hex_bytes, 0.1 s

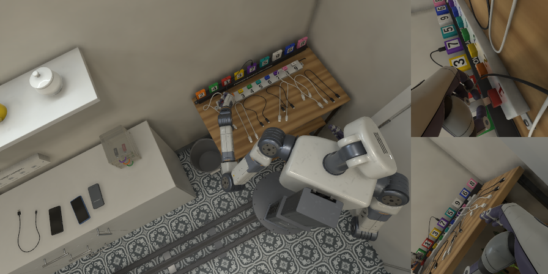R 482 1415 453, -92 -2 40, 40 -1 92, 96, tips 15 -12 123, 21 106 124, 4 106 125, -13 107 122, -28 104 102. L -88 1381 705, -56 48 68, -78 -4 -62, 4, tips 18 -33 107, 18 -59 108, 6 -45 65, -10 -43 57, -22 -42 52. Base. Camera 2256, -13 94 32, 99 13 0

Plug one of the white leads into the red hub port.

8008008008008008000008008008008008008008008008008008008008008008008097FE80A7FA7F7814FFF800800800800800800800800800800800800800800800800800800
